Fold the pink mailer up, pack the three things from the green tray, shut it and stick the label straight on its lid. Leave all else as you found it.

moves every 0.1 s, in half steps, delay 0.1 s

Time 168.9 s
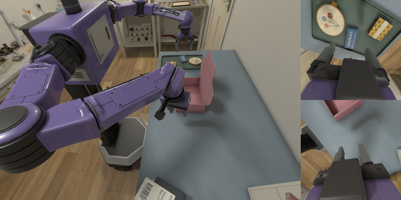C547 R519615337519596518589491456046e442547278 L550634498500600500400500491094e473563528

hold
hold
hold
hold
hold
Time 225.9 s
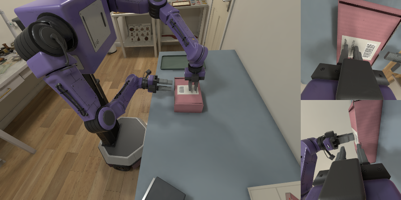C547 R516630395599511488489599502051e442603323 L546637393503600500401503511019e505548459

R486494359498500499540e471442380 L420486508
R489494353499500497540e469432384 L424508508
R489494356501500498515e467424392 L446524506
R489494356e465418400 L472532505
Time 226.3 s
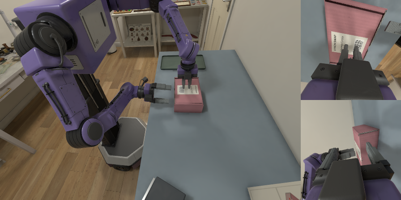C547 R513629374599511488489599501092e437594305 L536633394504600499401504511019e506542465

R490494363500502500500 L487534502
R492496401 L496528500
R497496445 L500520500
L500514500
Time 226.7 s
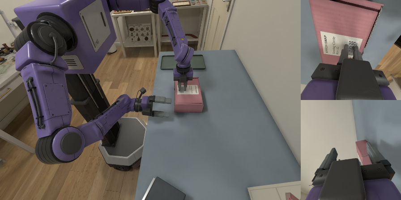C547 R511628352599511488489599502094e432581290 L532638395503600500401503511019e505544465

hold
hold
hold
hold
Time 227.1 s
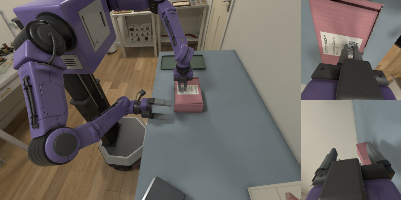C547 R511628350599511487489599502094e431580289 L532638395503600500401503511019e505544465

R503502499
R504504500
hold
hold
hold
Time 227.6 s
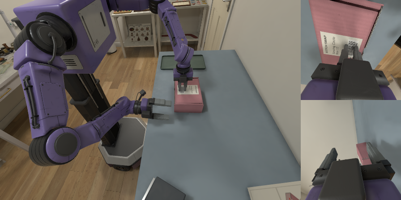C547 R511628350599511487489599502094e432580289 L532638395503600500401503511019e505544465

L500502500
L500488500
L500470500e501488514
L500450504500500500540e502476522
R498498499 L501422526501500503540
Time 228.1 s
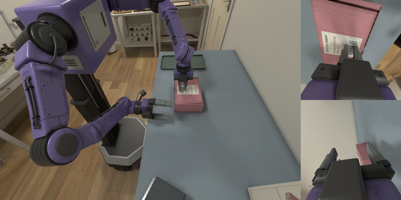C547 R512628350599511487489599502094e432580289 L533636395503600500401503511019e506543466

L503404552501500507540
L507406585501500507539
L509426611e485452608
L509448631e475466621
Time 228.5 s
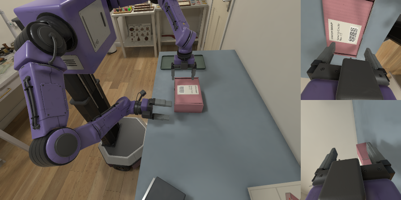C547 R511628349599511487489599502094e431580289 L533622404501600500401501511094e506535474

L507460642e465478627
L507466646e456480622
L507468646e447482617
L507468646e441490612
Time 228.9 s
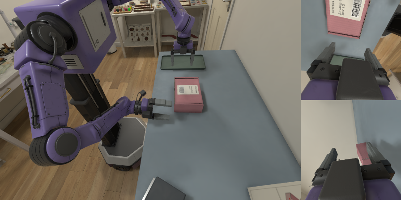C547 R511628350599511487489599502094e432580289 L535615426500600499401501511094e501530495

L507470637
L505480601
L502490557
hold
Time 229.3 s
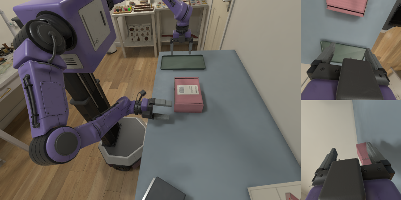C547 R511628350599511487489599501094e432579289 L536610447500600499401500511094e491529512

hold
hold
hold
hold
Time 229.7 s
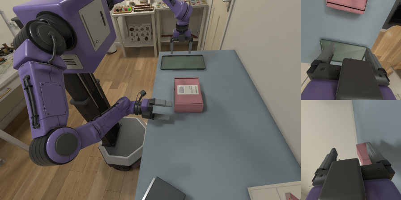C547 R512628349599511487489599502094e432579289 L536610447500600500401500511094e490528513

hold
hold
hold
L500500500
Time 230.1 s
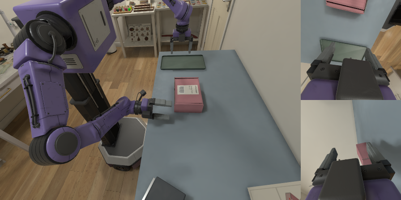C547 R511628350599511487489599502094e432579289 L536610448500600500401500511094e490528513

hold
hold
hold
hold
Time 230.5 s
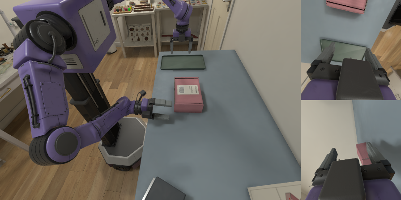C547 R511628350599511487489599502094e432579289 L536610448500600500401500511094e490528513

hold
hold
hold
hold
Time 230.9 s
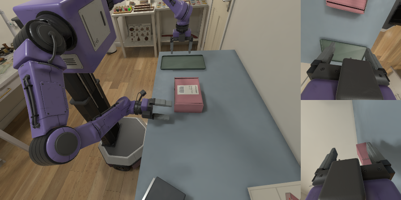C547 R511628349599511487489599502094e432579289 L536610448500600500401500511094e490528513

done
